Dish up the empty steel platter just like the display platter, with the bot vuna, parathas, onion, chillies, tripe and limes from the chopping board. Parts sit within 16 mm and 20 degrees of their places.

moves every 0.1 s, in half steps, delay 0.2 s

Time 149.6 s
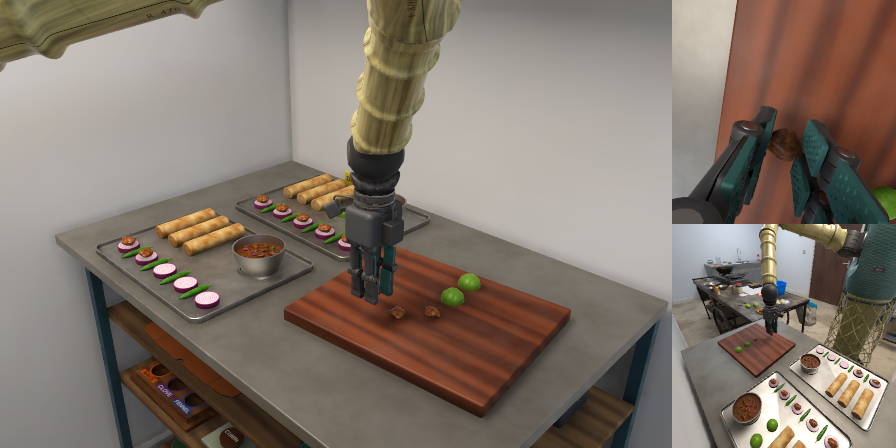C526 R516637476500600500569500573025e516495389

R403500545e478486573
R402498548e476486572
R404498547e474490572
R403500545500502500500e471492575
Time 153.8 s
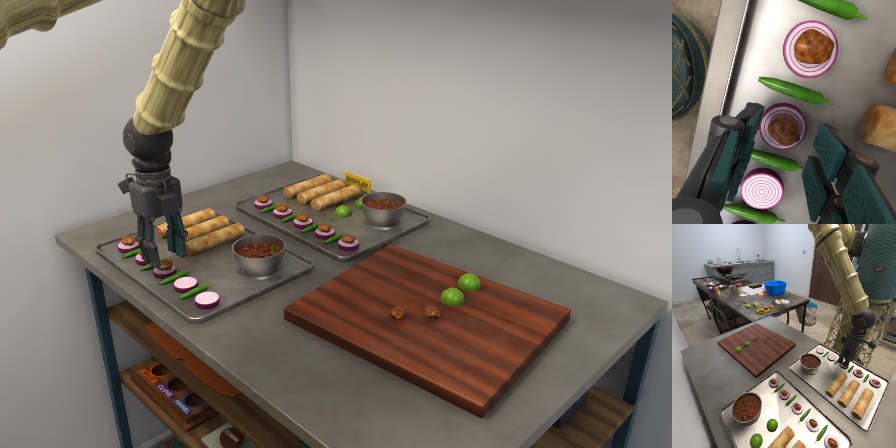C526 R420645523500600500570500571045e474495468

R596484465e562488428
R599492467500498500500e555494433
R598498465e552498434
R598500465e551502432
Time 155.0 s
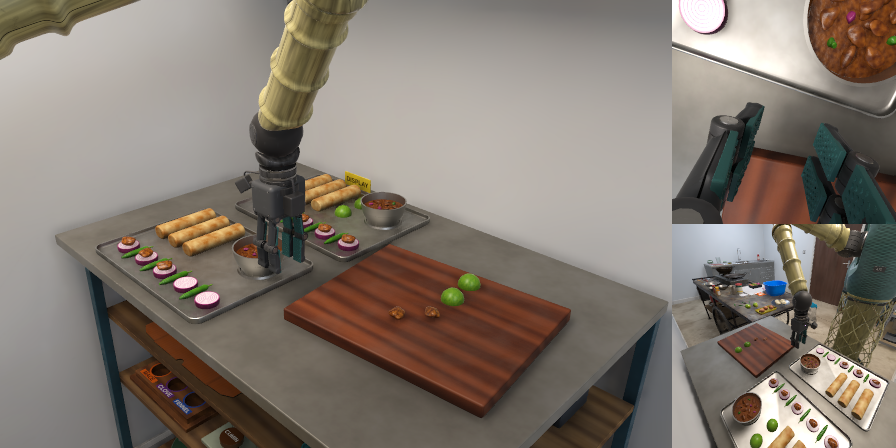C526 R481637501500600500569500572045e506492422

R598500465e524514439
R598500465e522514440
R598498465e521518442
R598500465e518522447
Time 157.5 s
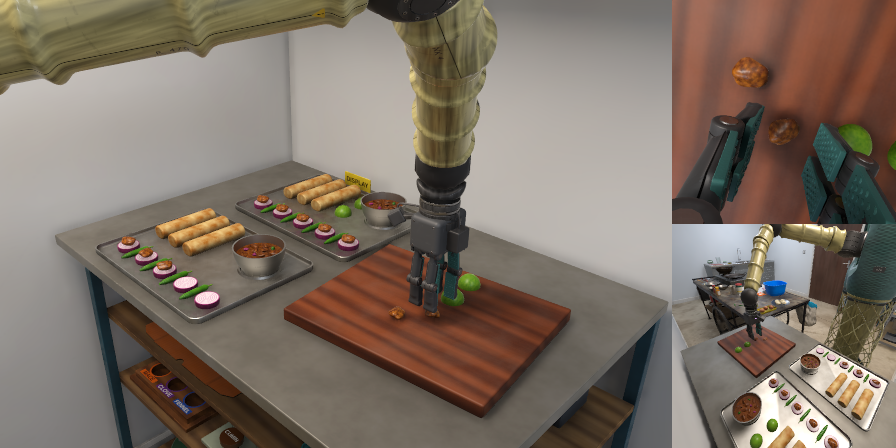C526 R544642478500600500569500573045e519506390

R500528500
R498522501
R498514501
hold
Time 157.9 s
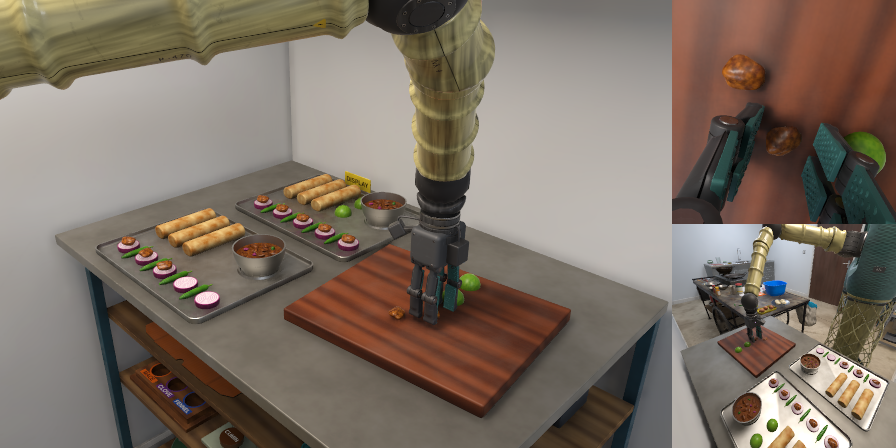C526 R545648478500600500569500573045e519509392

hold
R498498501500500500479
hold
hold
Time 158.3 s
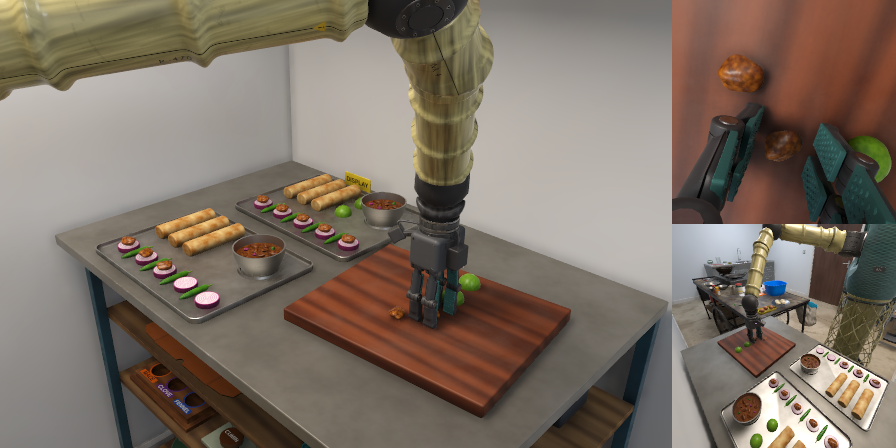C526 R545649478500600500569500573045e519510393

hold
R498496501
R498482501
R492464503500500500497
R473452507500500500496e498472482
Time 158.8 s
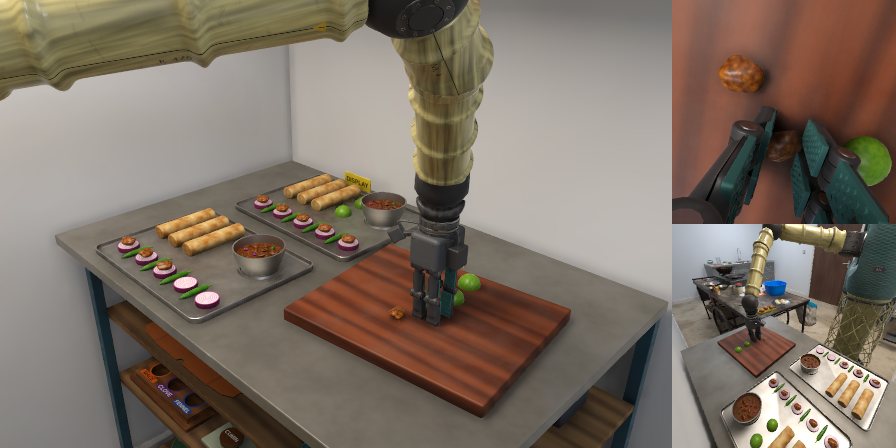C526 R544649478500600500569500573025e519510393

R449450513500500500508
R427462521
R410476526
R403486531e488474534
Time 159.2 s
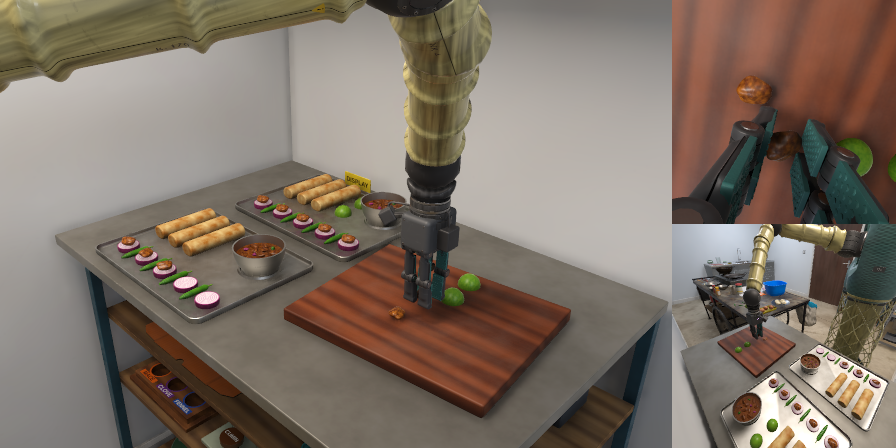C526 R539640480500600500569499573024e518504390

R402492529e489482535
R400498528e487482542
R400500528e483480550
R400500528e480480553
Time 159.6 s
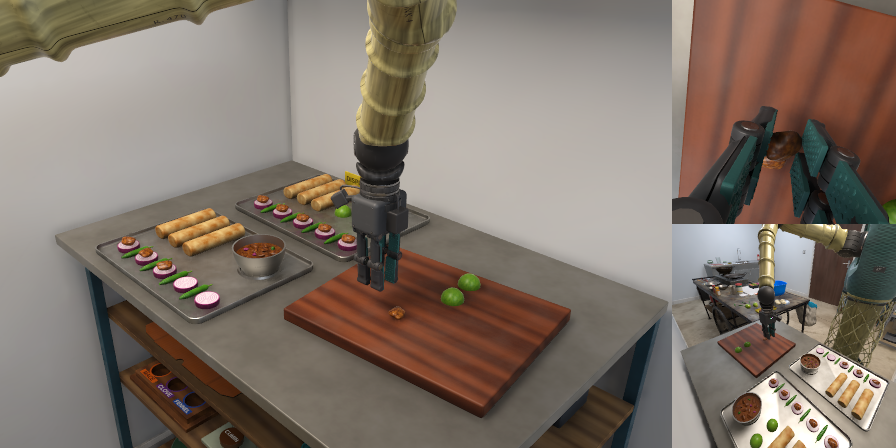C526 R518637486501600500569500573024e516497397

R400498528501502502500e478482554
R400498530e477482556
R402498529e474486561
R400498528e471488565
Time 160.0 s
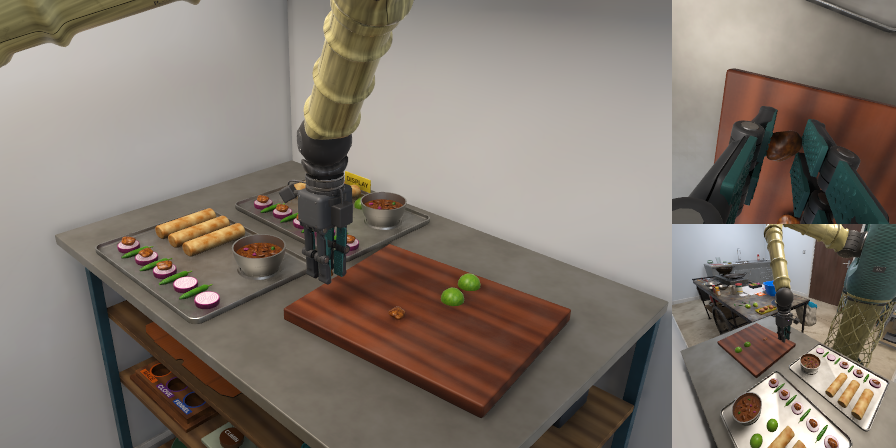C526 R496637492500600500569500572024e511492409

R400500530e469490565
R400500530e465492567
R401500527e462492568
R401498527e459492567
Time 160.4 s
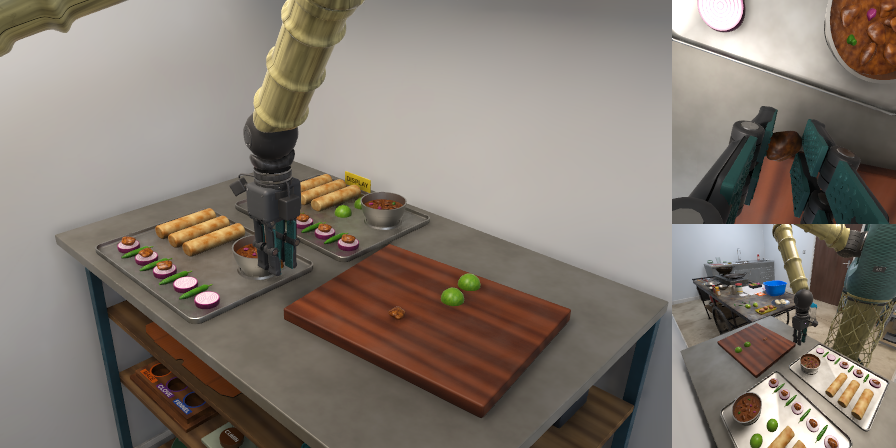C526 R474637499500600500569500572024e505489424

R400500528e457496567
R402506529e454502570
R405512530500502500500e454508570
R417524524e457518565
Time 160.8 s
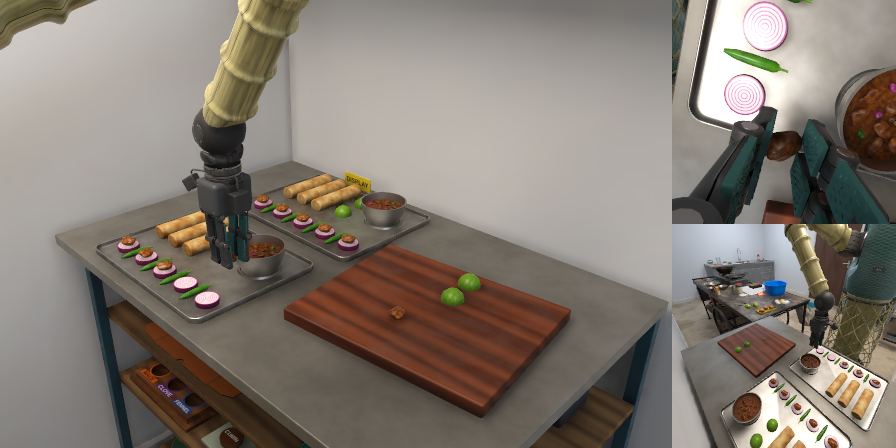C526 R452637505500600500569500572024e496487440

R432534519e462524557
R458536512e477526539
R480534505
R494520500
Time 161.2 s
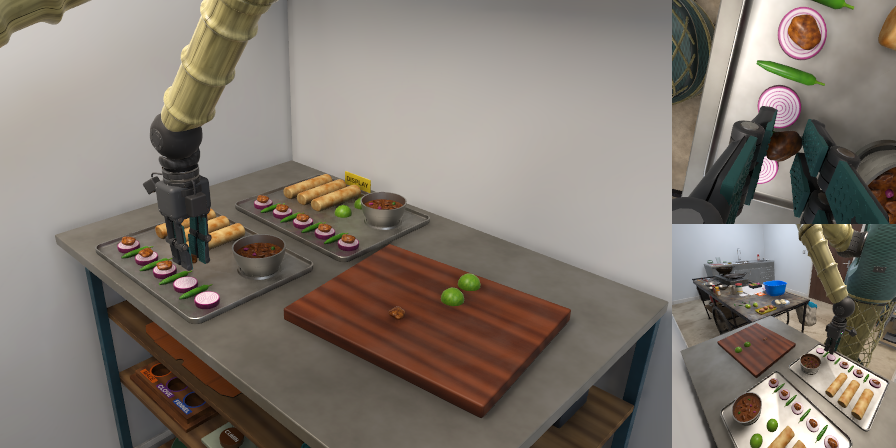C526 R434642510500600500570500571024e486491454

hold
hold
hold
R500500500
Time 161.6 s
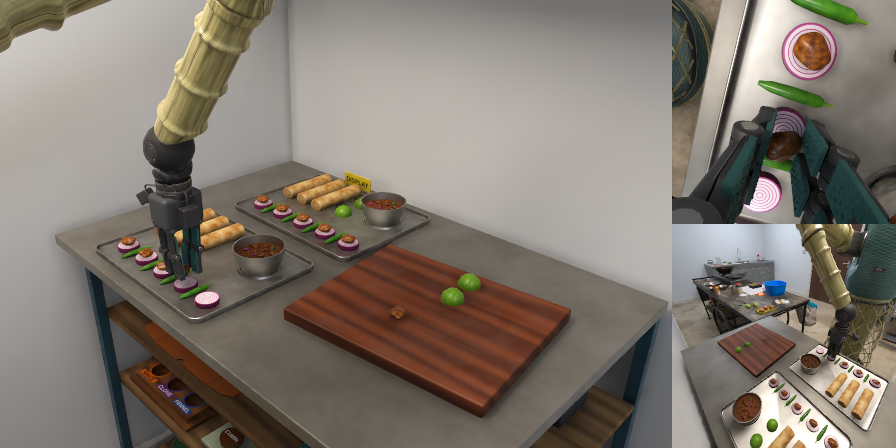C526 R431647511500600500570500572024e484494458

R500508500
R500522500
R500528500
R500522500
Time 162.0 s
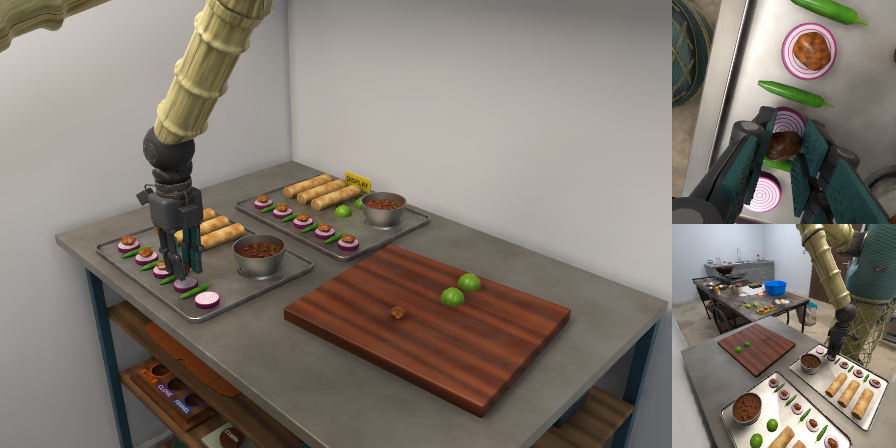C526 R431647511500600500570500572024e484495458

R498514501500500500512
hold
hold
hold
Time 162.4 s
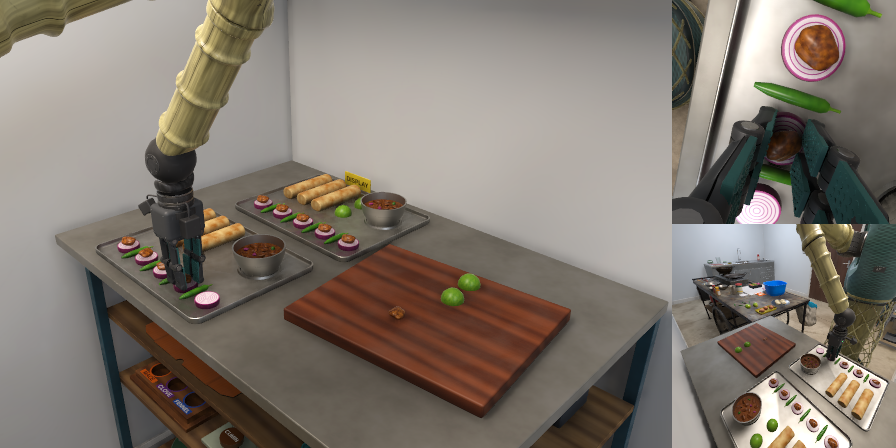C526 R431652511500600500570500571027e483498460

R500488500
R500470500e508482485
R511452496500498500508e516470471
R532442489e525460456
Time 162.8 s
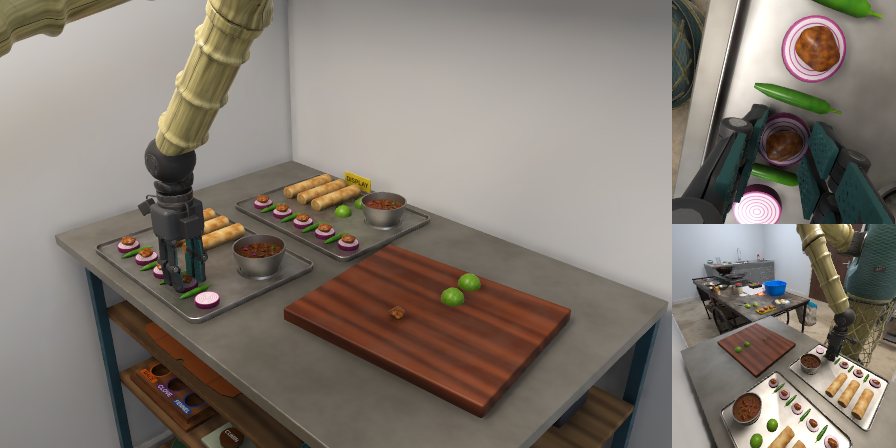C526 R431651511500600500570500571036e483497460

R557446481500498500500e538462438
R581464471500498500500e549476426
R599480467500496500500e553488421
R603490467500496500500e552496421
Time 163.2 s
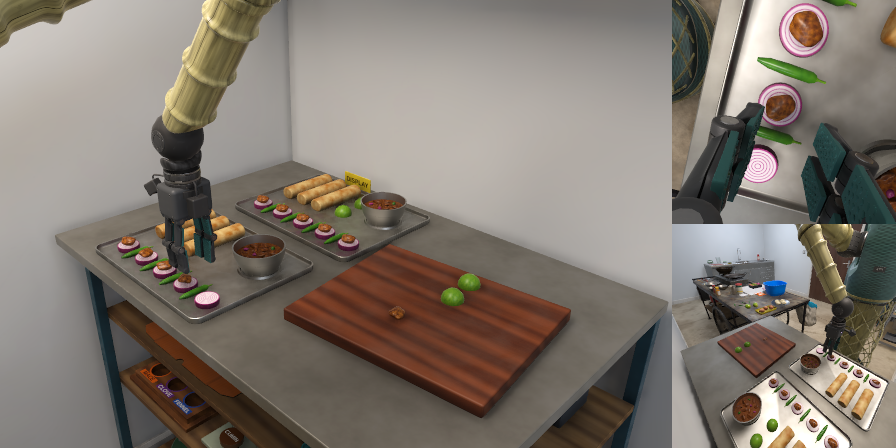C526 R438640509500600500569500572044e488489451

R602498465498496501500e548502425
R602498465498494501500e543504426
R602500465e540508425
R600500466499496498500e538510426
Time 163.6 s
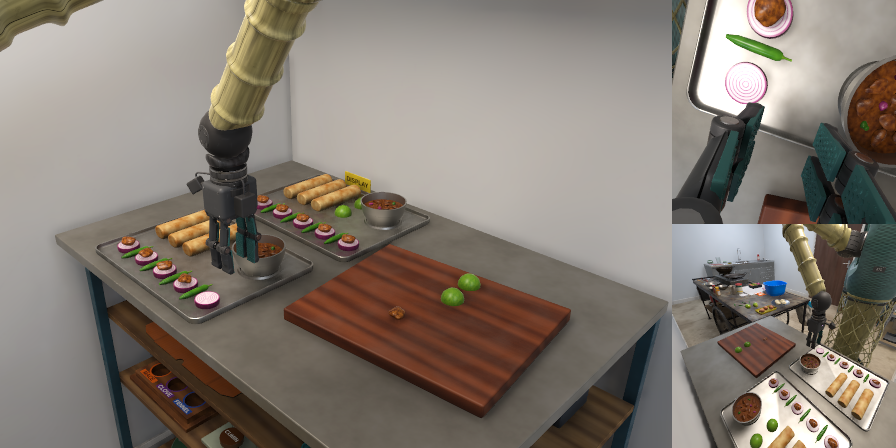C526 R460637501499600500567500574044e500488433

R602500465499496498500e534512427
R602500465499496498500e531510428
R602500465500496500500e528514432
R603498467502496499500e526516432
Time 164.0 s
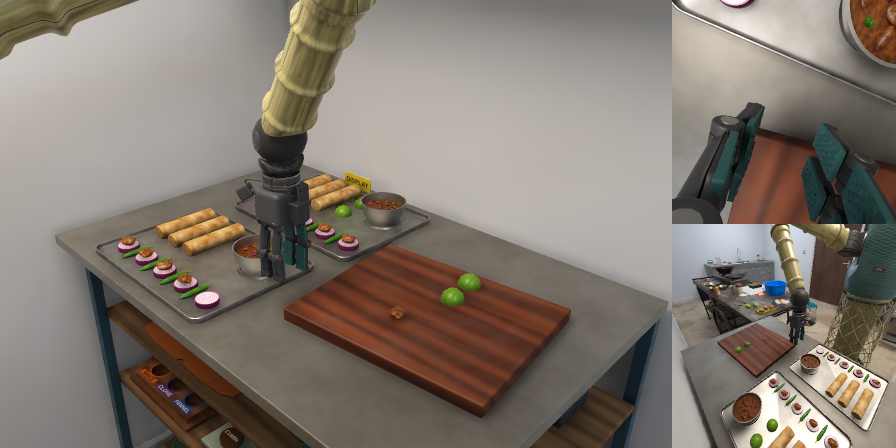C526 R484637493500600500564500577044e509491416

R602500465499496498500e523518435
R602502465499496498500e519520443
R595504470499496498500e516522448
R587508471499496498500
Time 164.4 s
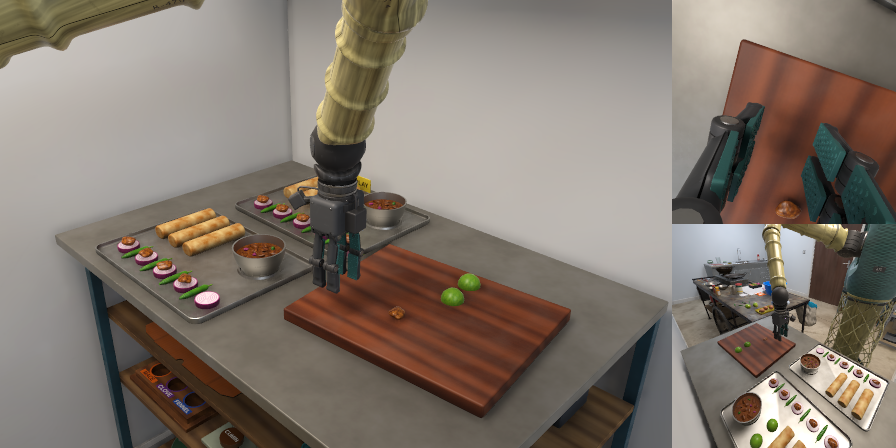C526 R507637485499600500561500579044e514494400

R570514476500496500500
R547520484
R525518492499498498500
R508508499
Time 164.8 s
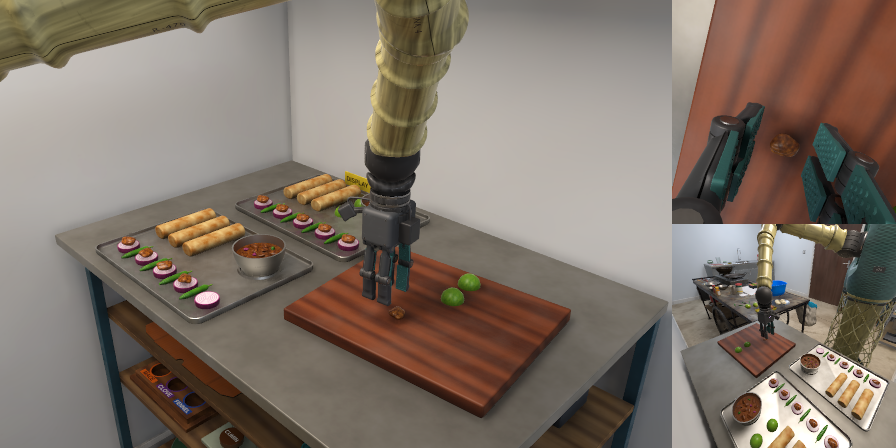C526 R526639479499600500559501581044e518500391

hold
hold
hold
hold
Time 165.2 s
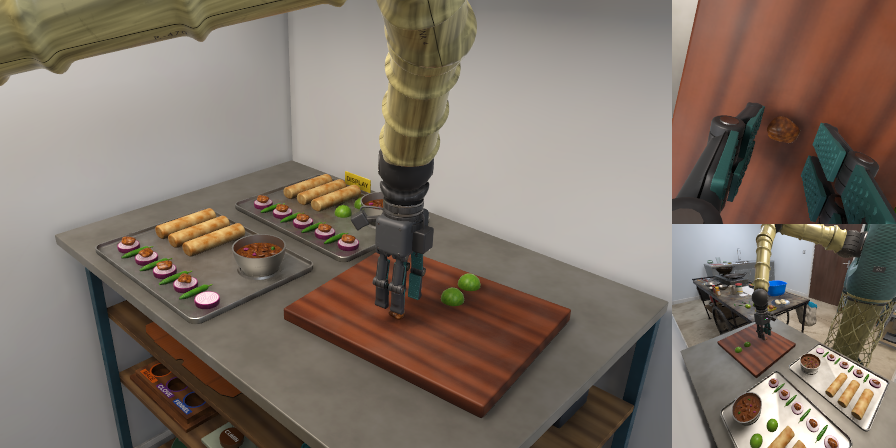C526 R530642478500600500558501581044e518502391

R498518501
R496534499
R497536499e503522509
R500524500
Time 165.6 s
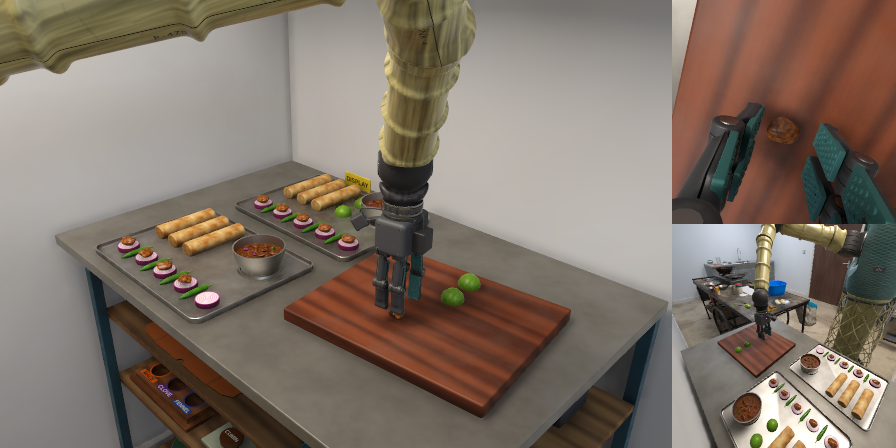C526 R530643478500600500558500581044e518502392

R499512498502500499500
hold
R498498501
R498498501500500500479
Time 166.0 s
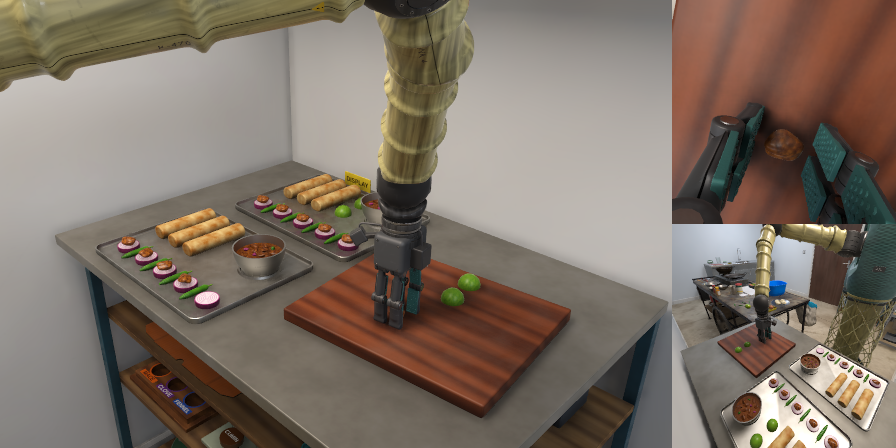C526 R529649478500600500558500581044e518506394

hold
hold
hold
R498496501
